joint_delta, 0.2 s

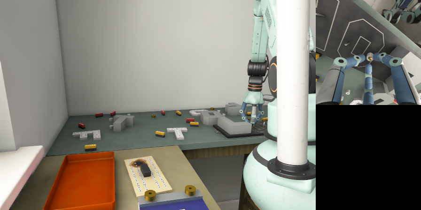R joints 53 29 124 15 23 -128, 220 -323 39, 0 0 -100, 49 87 0, 22, tips 0 -18 146, 18 11 147, -16 10 146. Torso joints 280. Base. Camera -205 687 381, 70 -66 -25, -69 -73 0

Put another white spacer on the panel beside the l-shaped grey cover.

R479519434472543602499t500500500i498498499m499500500 B500500500
